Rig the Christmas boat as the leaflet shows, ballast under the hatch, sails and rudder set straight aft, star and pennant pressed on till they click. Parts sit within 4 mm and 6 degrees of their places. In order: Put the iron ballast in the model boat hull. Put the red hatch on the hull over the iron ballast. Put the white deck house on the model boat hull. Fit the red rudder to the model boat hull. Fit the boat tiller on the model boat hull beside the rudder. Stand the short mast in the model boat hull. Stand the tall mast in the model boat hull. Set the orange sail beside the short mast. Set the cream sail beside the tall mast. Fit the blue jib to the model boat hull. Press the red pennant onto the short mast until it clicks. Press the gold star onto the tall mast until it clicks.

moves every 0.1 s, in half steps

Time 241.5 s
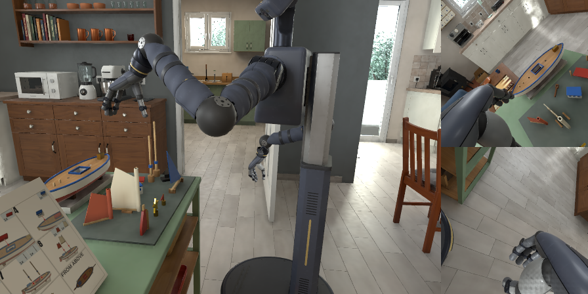C516 R558658643539592496414537534030t515524624i521569625m504570625r488570622l472573610e625570607 L427536486500600500594500465096t515512623i521394624m504394625r487393622l472396602e495528425

R539624472500502487500e464528486
R539622472500500487500e456534485
R541622471500500487500e447536490
R539624469500500487500e441536508
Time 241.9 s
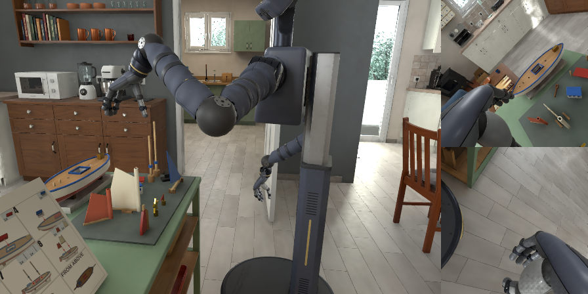C516 R567684637548588495418546534031t515524624i521570625m504570625r488570622l472573610e616577605 L427536486500600500594500465096t515512623i521394624m504394625r487393622l472396602e495528425

R541622471500500487500e433536520
R539612478500500487500e422538516
R534598479500500487500
R526572481501500492500
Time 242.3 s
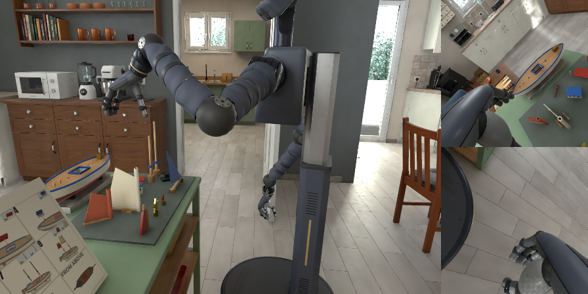C516 R575709632556583495423554534031t515524624i521570625m504570625r488570622l472573610e599585608 L427536486500600500594500465096t515512623i521394624m504394625r487393622l472396602e495528425

R518546487500500494500
R510522494
R504508499
hold
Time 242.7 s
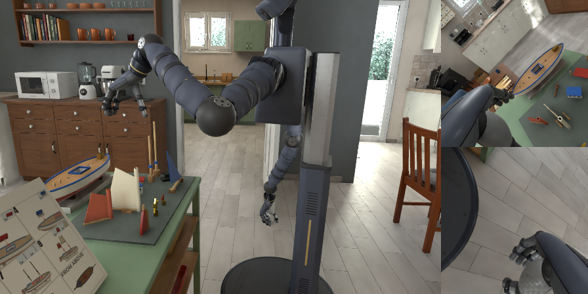C516 R577715630558581495424556534031t515524624i521570625m504570625r488570622l472573610e590587609 L427536486500600500594500465096t515512623i521394624m504394625r487393622l472396602e495528425

hold
L511500522498506501500
L523500549498512501500
L534498574498518504500
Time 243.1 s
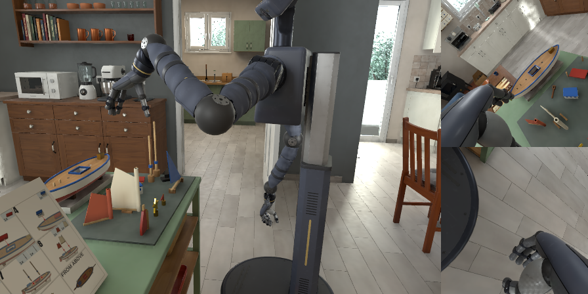C516 R577715630558581495424556534031t515524624i521570625m504570625r488570622l472573610e590587609 L429537491499600499592500461096t515512623i521394624m504394625r487393622l472396602e494526425

L541500588498524504500e463506524
L543500597498526504500e445528544
L542500598498526504500e434538561
L544500599498526504500
